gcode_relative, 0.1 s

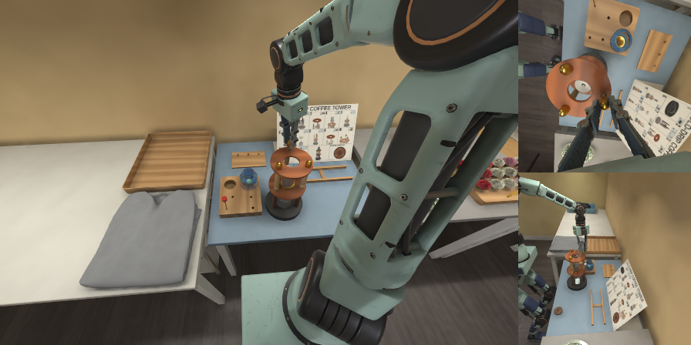R 494 -17 339, 8 -15 -98, 89 46 0, 21. Base. Camera -3 129 764, 64 -5 -76, -8 -100 0

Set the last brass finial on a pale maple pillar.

G91 G1 X0.0 Y0.5 Z-2.1 A0.5 B0.0 C0.0 S10.6
